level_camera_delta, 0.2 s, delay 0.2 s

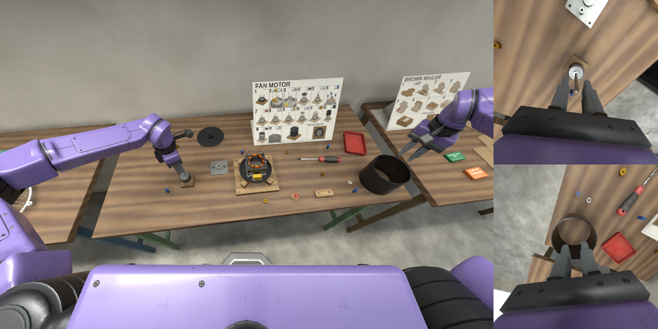R 568 495 359, 1 100 0, -66 1 75, 22. L -269 584 362, 0 100 0, 49 0 -87, 27. Base. Head 0 57. Camera 716, 0 84 54, 100 0 0

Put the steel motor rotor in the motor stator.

R500500500 L500515500500500500500 E500499
